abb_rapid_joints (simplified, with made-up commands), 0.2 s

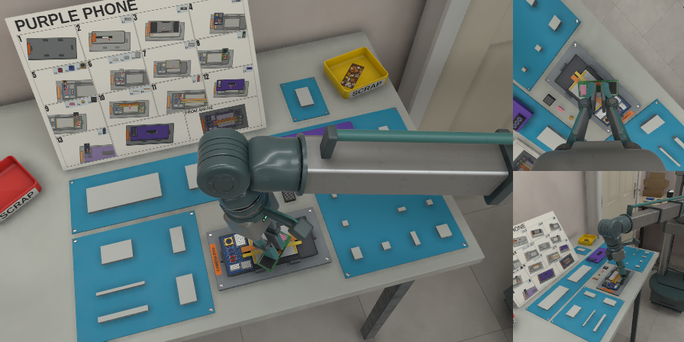R joints 12 96 256 250 7 -112 35, 933 -164 60, -24 17 -95, 70 71 -5, 7. Torso joints 531. Base. Camera 1011 147 813, -10 -52 -85, -97 24 -4
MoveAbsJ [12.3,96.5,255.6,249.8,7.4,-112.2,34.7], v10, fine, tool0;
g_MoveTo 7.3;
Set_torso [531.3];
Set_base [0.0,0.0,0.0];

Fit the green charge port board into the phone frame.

MoveAbsJ [13.3,97.4,237.2,231.6,10.4,-106.8,59.7], v400, fine, tool0;
g_MoveTo 0.0;
Set_base [0.0,0.1,0.0];
